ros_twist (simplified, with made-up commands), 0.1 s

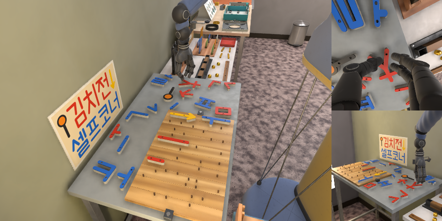R 608 -523 56, -4 -4 -100, -73 -68 6, 20, tips 0 -22 177, 15 20 178, -15 20 178. Base. Camera 685 655 724, 4 -78 -62, -100 0 -5

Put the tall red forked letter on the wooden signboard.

twist: {linear: {x: 0.004, y: -0.002, z: -0.054}, angular: {x: 0.00, y: 0.00, z: 0.00}}
gripper: {position: 0.025}
thumb: {thumb_x: 0.000, thumb_y: 0.000, thumb_z: 0.000}
index: {index_x: 0.000, index_y: 0.000, index_z: 0.000}
middle: {middle_x: 0.000, middle_y: 0.000, middle_z: 0.000}
cmd_vel: {linear: {x: 0.000, y: 0.000}, angular: {z: 0.00}}
